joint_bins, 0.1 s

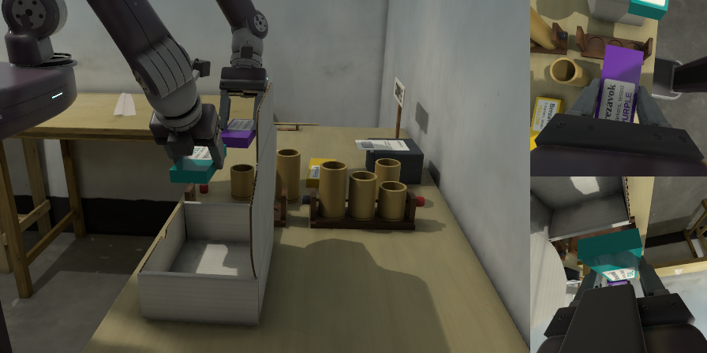R joints -7 19 54 76 61 44 46, 444 -7 952, 1 62 -78, -100 0 -1, 61. L joints 19 46 8 94 40 51 39, 471 211 950, -1 -53 -85, -100 1 0, 60. Torso joints 757. Base. Camera 679 -778 1232, -14 92 -37, 99 15 0

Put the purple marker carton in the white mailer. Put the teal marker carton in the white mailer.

127 128 128 128 128 128 129 139 128 129 128 127 128 128 128 138 128 126 108 129
